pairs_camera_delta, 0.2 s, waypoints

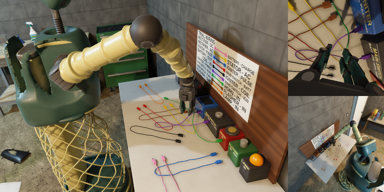R 257 86 1282, 9 86 51, 85 20 -48, 34. Base. Camera 850, -9 -86 -51

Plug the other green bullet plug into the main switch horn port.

position x=-17 y=-28 z=+52 rotation rx=-1.0 ry=-14.9 rz=-9.1
